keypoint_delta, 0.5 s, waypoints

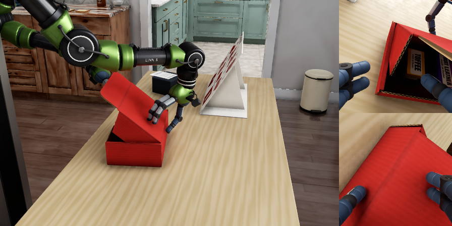R -24 501 1037, -55 74 -38, -49 -66 -57, 81, tips 0 -49 146, 12 49 147, -12 50 147. L -162 467 1192, 71 68 -15, -1 -21 -98, 66, tips 0 42 141, 12 -40 142, -12 -41 142. Base. Camera 600, 0 41 91, 100 0 0

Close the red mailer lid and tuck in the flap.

R500501499499498498501505504i500500500m500492500 L508459487421574535387554526t500499499i500499500m500500500 B499500500
